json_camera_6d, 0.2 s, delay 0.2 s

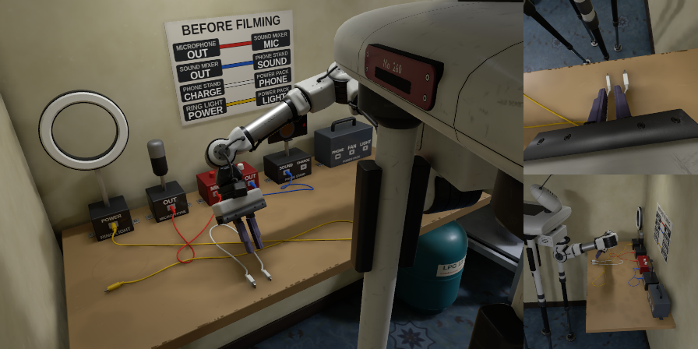R -18 163 836, 35 94 -1, -83 30 -47, 14. Base. Camera 583, -7 -90 -44
{"arm": {"position": [-0.018, 0.163, 0.836], "rotation": [0.443, -0.171, -0.880, -0.826, 0.304, -0.475], "gripper": 0.014}, "base": [0.000, 0.000, 0.000]}

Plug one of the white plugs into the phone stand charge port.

{"arm": {"position": [-0.002, 0.173, 0.836], "rotation": [0.398, -0.153, -0.905, -0.860, 0.280, -0.426], "gripper": 0.014}, "base": [0.000, 0.000, 0.000]}
